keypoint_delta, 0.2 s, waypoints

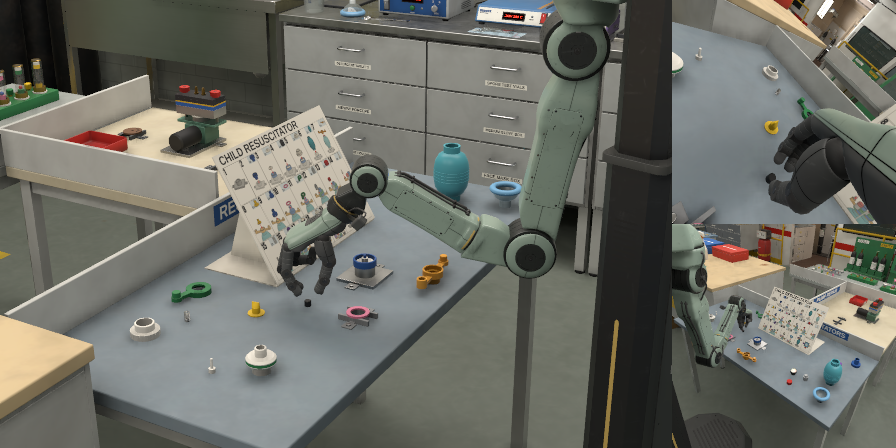R -74 950 1932, 0 100 0, -99 0 10, 23, tips 20 35 148, 31 76 149, 8 77 150, -13 49 78. Base. Camera 994, -1 39 92, 100 2 0

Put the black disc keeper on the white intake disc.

R500514500504500499495500500t500499501i500502500m500502500r500500502 B500500500
